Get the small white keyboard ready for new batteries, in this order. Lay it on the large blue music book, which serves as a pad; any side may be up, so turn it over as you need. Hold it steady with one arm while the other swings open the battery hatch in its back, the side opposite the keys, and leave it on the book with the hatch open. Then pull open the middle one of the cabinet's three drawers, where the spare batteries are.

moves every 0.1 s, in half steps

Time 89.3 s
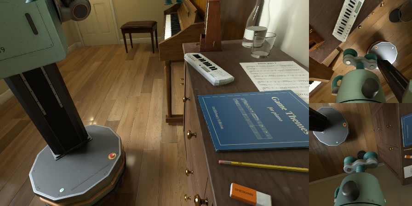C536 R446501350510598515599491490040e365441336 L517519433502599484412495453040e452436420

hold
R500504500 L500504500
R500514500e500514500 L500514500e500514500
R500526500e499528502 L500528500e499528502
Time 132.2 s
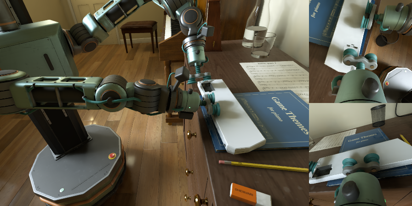C536 R536567340597523501501500400040e408548340 L530566367506576436400506498000e496506468

L507504505464506506500
L507504505465506504500
L507506505469506505500
L508508503477504505530
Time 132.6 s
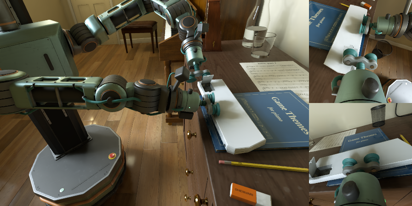C536 R536567340597523501501500400040e408548340 L530564369506559419400506497000e497519481

L507510500489504505500
hold
hold
hold
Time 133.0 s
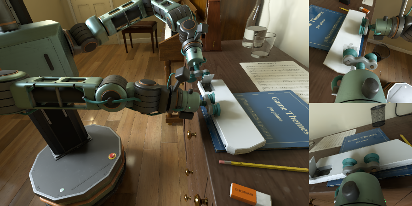C536 R536567340597523501501500400040e408548340 L530565369504552415400504498040e498521484

hold
hold
hold
L506506495
hold
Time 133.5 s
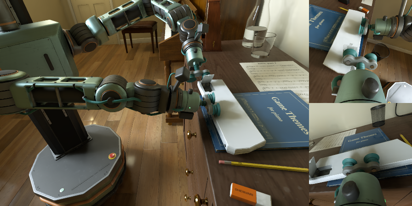C536 R536567340597523501501500400040e408548340 L530564369503552415400504499040e498521483

hold
L508508496
hold
L508506496502500501500
L506488492507500500500
L506468485516500502500
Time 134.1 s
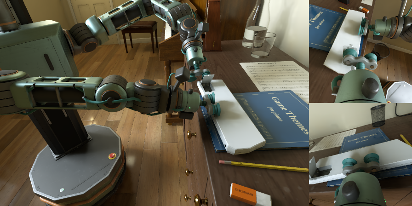C536 R536567340597523501501500400040e408548340 L530563369503554416400504499040e497520483

L506462475526498501500
L506468467534498500500
L506484467539498501500
L508500469539498501500
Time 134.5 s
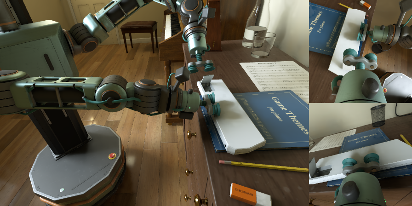C536 R536567340597523501501500400040e408548340 L530555364504572430400504499040e495504468

L509512470539498501500
L508518471539498501500
L507534476538498502500
L509548484536498501500
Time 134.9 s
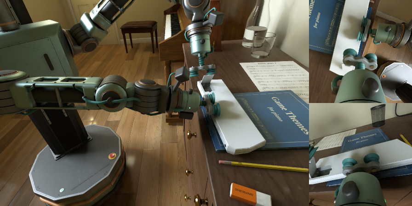C536 R536567340597523501501500400040e408548340 L530557358504588453400504499040e490495447

L509538504526500501500
L509518526514500500500
L507506539
L507502545
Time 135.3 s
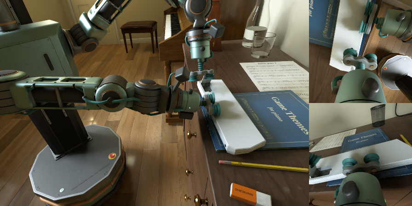C536 R536567340597523501501500400040e408548340 L530561363504593465400504499040e488492444

L506504543
L508506537
L508508523
hold
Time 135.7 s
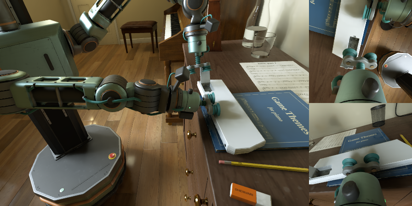C536 R536567340597523501501500400040e408548340 L530560372504593465400504499040e488492452

L508508496
hold
hold
hold
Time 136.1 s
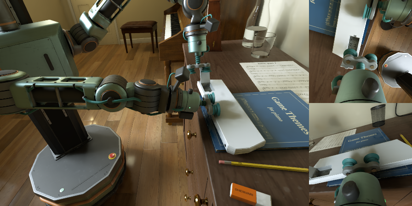C536 R536567340597523501501500400040e408548340 L530560372504594465400504499040e488492452

R504540498 L507478487
R504534498 L501450481
R501526498 L471444489497496498500
R500518497 L440456504493492495500
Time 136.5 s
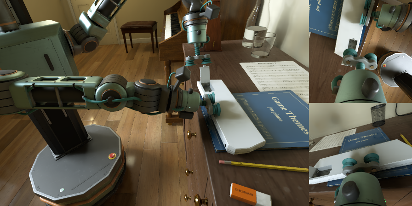C536 R536567340597524501501500400040e408547339 L528553370504593465400504499040e485488452

R490500497e486498465 L419478521490488493500
R474480499 L409500528489486492500
R452460498 L406524531487484491500
R431444500 L413546536484482488500e513534571
